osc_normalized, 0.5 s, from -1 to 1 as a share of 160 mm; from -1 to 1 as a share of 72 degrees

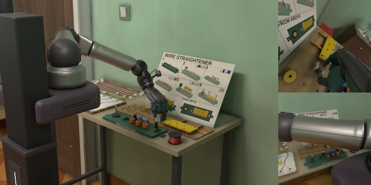R 537 -12 28, 0 -1 -100, 0 -100 1, 19, tips 15 23 125, 16 70 126, 6 44 74, -10 40 66, -21 39 59. Base. Camera -634 -1068 632, 67 68 -30, 71 -70 0

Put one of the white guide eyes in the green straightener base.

[0.000, 0.000, 0.000, 0.000, 0.000, 0.000, 1.00, 0.001, 0.057, 0.000, 0.001, -0.073, 0.001, 0.000, 0.000, 0.000, 0.000, 0.000, 0.000, 0.000, 0.000, 0.000, 0.000, 0.000, 0.000]
